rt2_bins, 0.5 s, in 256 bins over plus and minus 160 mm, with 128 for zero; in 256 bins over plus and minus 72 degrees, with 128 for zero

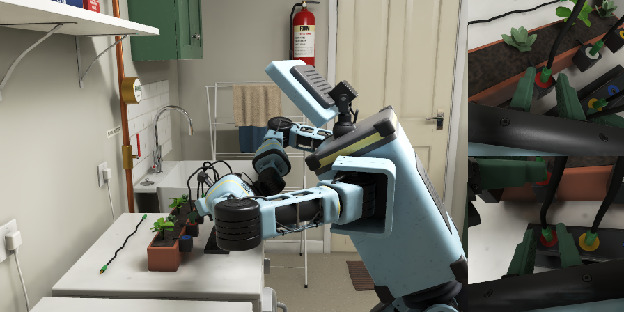R 490 99 933, 67 44 -60, 54 -84 -2, 27. L 557 150 969, 74 -37 -56, -44 -90 0, 27. Base. Camera -23 1327 1447, 35 -91 -22, -94 -35 -2

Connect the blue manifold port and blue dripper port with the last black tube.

0 108 81 179 127 127 126 192 101 163 199 130 131 128 192 128 128 128
